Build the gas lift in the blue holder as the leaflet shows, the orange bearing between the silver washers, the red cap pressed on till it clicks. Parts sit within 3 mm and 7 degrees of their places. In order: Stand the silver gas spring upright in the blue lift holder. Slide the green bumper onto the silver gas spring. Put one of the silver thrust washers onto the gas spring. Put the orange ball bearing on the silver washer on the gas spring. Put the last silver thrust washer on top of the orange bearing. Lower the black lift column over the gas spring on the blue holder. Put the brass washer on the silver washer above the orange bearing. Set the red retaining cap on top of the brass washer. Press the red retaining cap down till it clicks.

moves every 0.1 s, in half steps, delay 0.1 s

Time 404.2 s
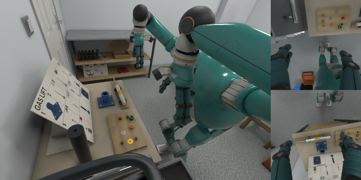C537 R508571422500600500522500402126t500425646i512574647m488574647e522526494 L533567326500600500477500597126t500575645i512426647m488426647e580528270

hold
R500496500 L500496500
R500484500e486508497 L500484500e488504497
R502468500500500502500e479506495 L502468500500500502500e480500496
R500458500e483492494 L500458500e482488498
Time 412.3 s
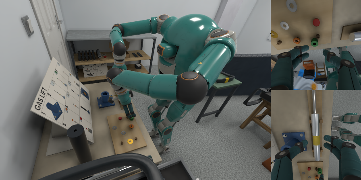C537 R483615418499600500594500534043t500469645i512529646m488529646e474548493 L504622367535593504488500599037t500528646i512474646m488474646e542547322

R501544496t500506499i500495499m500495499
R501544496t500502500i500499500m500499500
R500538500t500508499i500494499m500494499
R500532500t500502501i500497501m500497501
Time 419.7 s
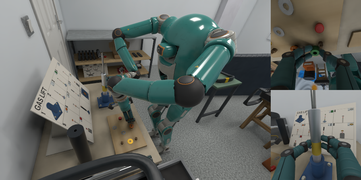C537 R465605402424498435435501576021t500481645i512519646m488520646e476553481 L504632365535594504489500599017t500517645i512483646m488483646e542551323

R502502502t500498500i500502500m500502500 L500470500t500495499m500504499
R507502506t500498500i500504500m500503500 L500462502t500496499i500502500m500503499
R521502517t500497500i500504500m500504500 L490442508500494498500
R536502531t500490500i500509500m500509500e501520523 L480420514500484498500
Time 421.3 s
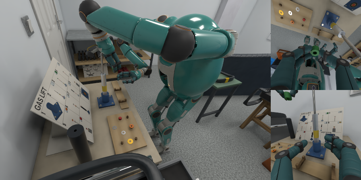C537 R487606420424498435435501576045t500469645i512531647m488531647e481570500 L478564385527594523437499578017t500517646i512482647m488483646e528520336

L449420546500480498500
L446430549500482498500
L452448547500486500500
L465466537500490500500t500495498i500503499m500504499
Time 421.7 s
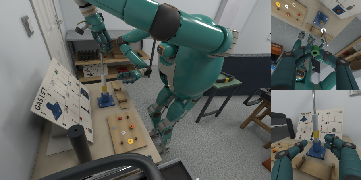C537 R487606420424498435435501576045t500469645i512531647m488531647e481570500 L467546395524593527426500567017t500517646i512482647m488483646e520510353

L481484518500494500500t500494498i500504499m500505499
Lt500496498i500503499m500504499
L498500500
L500500500
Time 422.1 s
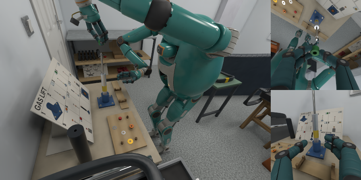C537 R487606421424498435435501576045t500469645i512531647m488531647e481570500 L462542400523593528422500563017t500517645i512482647m488483646e518507363

L500502500
L495518497
L489536495
L487540493
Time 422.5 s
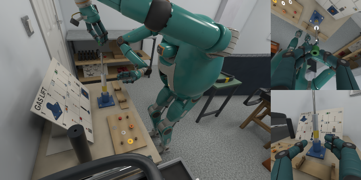C537 R487606421424498435435501576045t500469645i512531647m488531647e481569500 L461543400522593528422500563017t500517645i512482646m488483646e518508363

L489534493
L496524499
L503514505
L505508507
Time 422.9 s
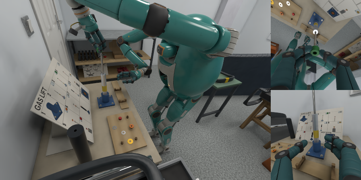C537 R487606421424498435435501576045t500469645i512531647m488531647e481570500 L459551399523593528422500563017t500517645i512482646m488483646e517512362

L503508505
L502514502
L500524500
L498532498
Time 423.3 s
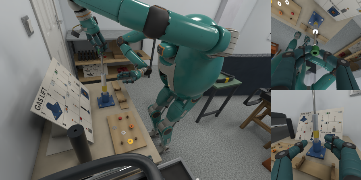C537 R487606421424498435435501576045t500469645i512531647m488531647e481569500 L460553400522593528422500563017t500517645i512482646m488483646e517513361

L498538498
L500552500
L500564500
L498574500
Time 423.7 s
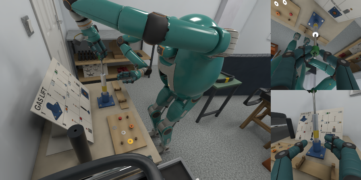C537 R487606421424498435435501576045t500469645i512531647m488531647e481569500 L460562400523593528423500563017t500517645i512482646m488483646e517518358

L498574500500498500500
L500566500
L500550500
L500526500
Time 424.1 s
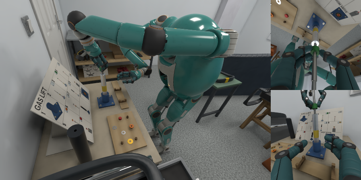C537 R487606421424498435435501576045t500469645i512531647m488531647e481570500 L460578400523593528422500563017t500517645i512482646m488483646e517527356

L500508500
hold
hold
Lt500499500i500500501m500501500
Lt500513505i500489503m500489503
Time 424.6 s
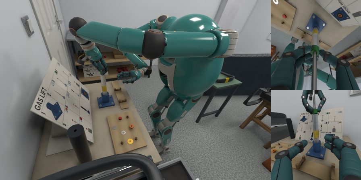C537 R487606421424498435435501576045t500469645i512531647m488531647e481569500 L460581400522593528422500563017t500517645i512482646m488483646e517529355

Lt500533507i500469505m500465505
Lt500546502i500460502m500454502
Lt500542496i500463498m500462498
Lt500527494i500475496m500474495
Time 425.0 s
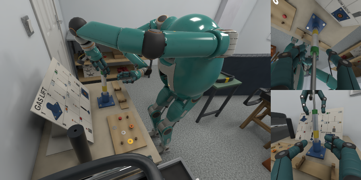C537 R487606421424498435435501576045t500469645i512531647m488531647e481570500 L460581400522593528422500563075t500547652i512456652m488453652e517529355

Lt500514496i500483496m500486496
Lt500505498i500489497
Lt500503499
L497496495t500493499i500507499m500507499
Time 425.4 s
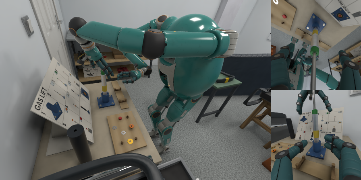C537 R487606421424498435435501576045t500469645i512531647m488531647e481570500 L460581400522593528422500563126t500573646i512429647m488428647e517529355

L491488488t500489500i500512500m500511500
L486478482t500488500i500511500m500511500
L483474478t500491500i500511500m500511500
L486482472498500502500t500494500i500511500m500511500
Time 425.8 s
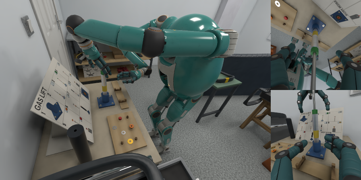C537 R487606420424498435435501576045t500469645i512531647m488531647e481570500 L458579397522593528422500563108t500563646i512438647m488437647e516527357

L497500467495498503500t500495500i500511500m500511500
L508518463493496505500t500495500i500511500m500511500
L517526463491494504500t500493499i500511495m500511496
L521528464491494504500t500492499i500511491m500511492
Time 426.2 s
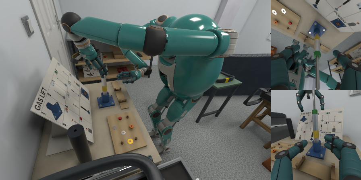C537 R487606421424498435435501576045t500469645i512531647m488531647e481570500 L457578390520595525421500562088t500556646i512451647m488451647e517526354

L524530465491494504500t500492499i500513484m500513485
L524530465490496506500t500491496i500511488m500512487
L523528462492496506500t500491493i500511493m500511492
L523530462493496505500t500491489i500503498m500508497
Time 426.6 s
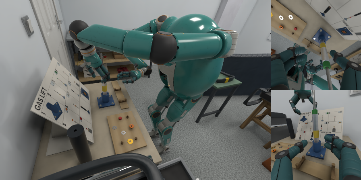C537 R487606421424498435435501576045t500469645i512531647m488531647e481569500 L462585382515597519419501558061t500546645i512468632m488468633e523528343

L523532464493496503500t500488487i500505499
L522532466493496503500t500490491i500504500m500503500
L522532466493496505500t500492495
L522534466495496505500t500494499e526502469
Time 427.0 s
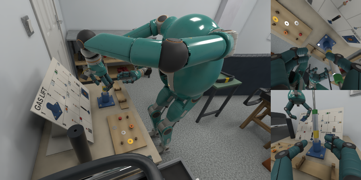C537 R487606421424498435435501576045t500469645i512531647m488531647e481569500 L467592374512598514417502556039t500531631i512474630m488475630e528530334

L522536466495498505500t500505504i500501500m500502500
L519536470495498503500t500498500m500501500
L519538470493496503500t500497499m500499500
L519538471493496505500m500499500
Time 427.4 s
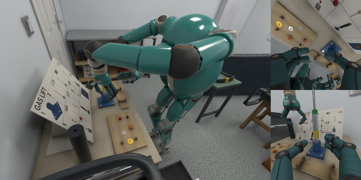C537 R487606421424498435435501576045t500469645i512531647m488531647e481569500 L472600366508599510416501554036t500530631i512476631m488477631e534531328

L521540472495498503500
L521540472497498503500
L519542471495498503500
L518542475495498503500
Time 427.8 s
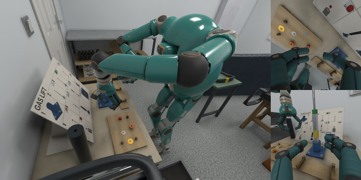C537 R487606421424498435435501576045t500469645i512531647m488531647e481569500 L476608360505600506414501552032t500525629i512476631m488476631e539534323

L516542477495496503500
L516542475495496503500
L517542477495498503500
L515538481497498503500
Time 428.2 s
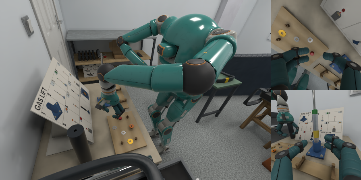C537 R487606421424498435435501576045t500469645i512531647m488531647e481569500 L480618354503600503413501550032t500525629i512476631m488476631e542538320

L512534482497498503500
L511528486
L509520490498500502500
L504512493
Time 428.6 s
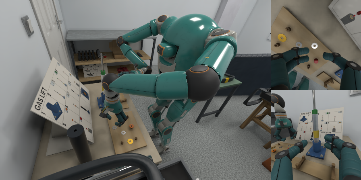C537 R487606420424498435435501576045t500469645i512531647m488531647e481569500 L483625350501600501413500549032t500525629i512476631m488476631e545541318

L503506497
hold
L500500500
hold
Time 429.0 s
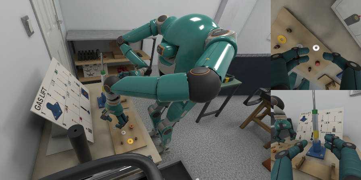C537 R487606421424498435435501576045t500469645i512531647m488531647e481569500 L483627349500600500413500549032t500525629i512476631m488476631e546542318

L500512500
L500534502
L500546502
L500544502
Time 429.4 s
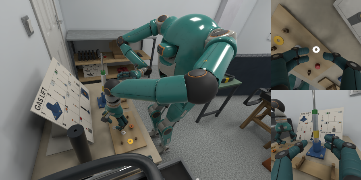C537 R487606421424498435435501576045t500469645i512531647m488531647e481569500 L483632349500600500413500549032t500525629i512476631m488476631e546544318

L500532498t500496500i500505500m500505500
L500514500
Lt500496500i500505500m500505500
Lt500497500i500505500m500505500
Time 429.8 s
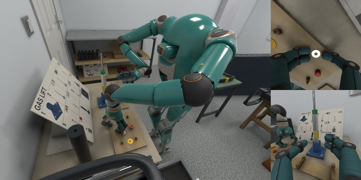C537 R487606421424498435435501576045t500469645i512531647m488531647e481569500 L483637349500600500413500549025t500522629i512480630m488480630e545547320

Lt500497500i500505500m500505500
Lt500497500m500504500
L502502498500502500500t500497500i500504500m500504500
Lt500496500i500504500m500504500
